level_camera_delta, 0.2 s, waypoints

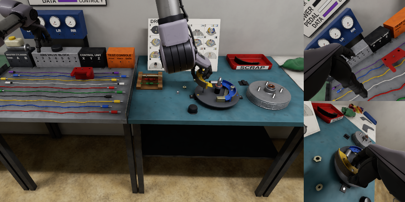R 227 529 849, 0 100 1, 100 0 -2, 28, tips 14 25 124, 22 68 125, 5 68 125, -12 42 56, -28 40 51. L -544 414 970, 0 100 0, -3 0 -100, 96, tips 15 12 123, 26 -105 124, 5 -106 125, -16 -106 122, -40 -102 103. Base. Camera 635, -1 63 78, 100 1 0

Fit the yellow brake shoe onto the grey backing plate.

R500499500500500500485t502521494i499489497m500489496r500500500l500500500 L500500500 B471482502
